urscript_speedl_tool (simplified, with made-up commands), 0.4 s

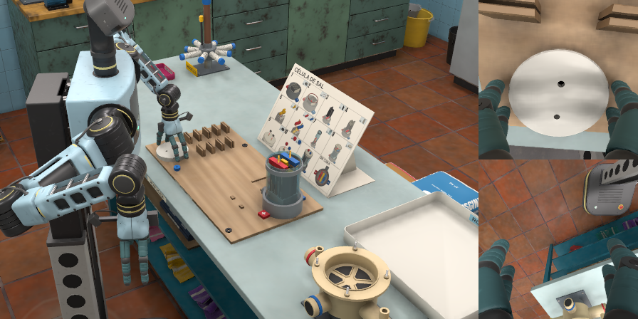R -224 929 1064, 0 100 0, -10 0 100, 112, tips 19 -66 131, 19 66 131, -19 66 131, -19 -66 131. L -246 1219 2000, 0 100 0, 58 0 -82, 112, tips 18 70 129, 19 -70 129, -19 -70 129, -19 70 129. Base. Camera 1248, 0 53 85, 100 0 0

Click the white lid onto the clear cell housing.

right: speedl(in_tool([0.000, 0.000, 0.000, 0.00, 0.00, 0.00]), a=5)
right: rq_move(0)
right: set_thumb([0.000, 0.000, 0.000])
right: set_index([0.000, 0.000, 0.000])
right: set_middle([0.000, 0.000, 0.000])
right: set_ring([0.000, 0.000, 0.000])
left: speedl(in_tool([0.000, 0.000, 0.000, 0.00, 0.00, 0.00]), a=5)
left: rq_move(17)
left: set_thumb([0.000, -0.019, 0.006])
left: set_index([0.000, 0.026, 0.007])
left: set_middle([0.000, 0.026, 0.006])
left: set_ring([0.000, -0.022, 0.006])
set_base([0.000, 0.000, 0.000])
